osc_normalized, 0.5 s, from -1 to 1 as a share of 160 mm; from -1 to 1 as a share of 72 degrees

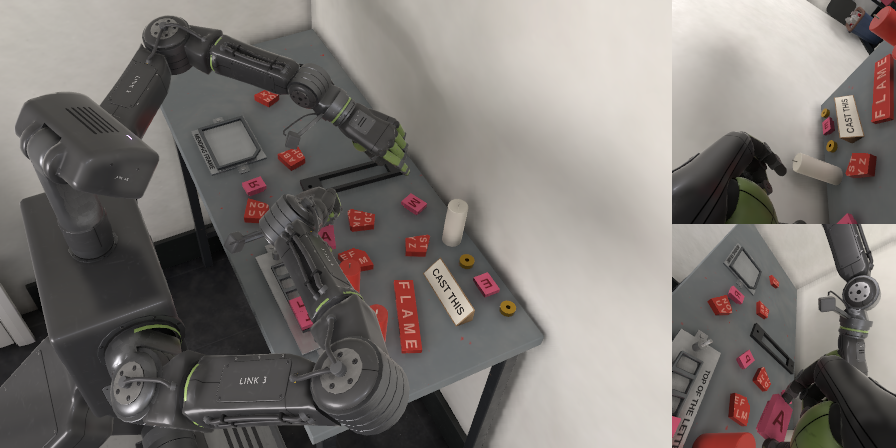R 380 -17 184, 39 -6 -92, 31 95 7, 24, tips 15 20 124, 15 72 125, 6 45 62, -10 42 56, -22 42 51. L 576 101 165, 50 -12 -86, -31 90 -30, 33, tips 15 -13 124, 15 -80 125, 6 -43 74, -10 -41 66, -21 -39 59. Base. Camera 78 -719 1116, 27 59 -76, 91 -42 0

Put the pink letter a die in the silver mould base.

[-0.074, 0.122, -0.158, 0.090, 0.021, -0.270, 0.82, -0.009, 0.000, 0.000, 0.000, 0.000, 0.000, 0.000, 0.000, 0.000, 0.000, 0.000, 0.000, 0.000, 0.000, 0.000, 0.000, 0.002, -0.001, 0.000, 0.000, 0.000, 0.30, 0.000, 0.000, 0.000, 0.000, 0.000, 0.000, 0.000, 0.000, 0.000, 0.000, 0.000, 0.000, 0.000, 0.000, 0.000, 0.000, 0.000, 0.000]
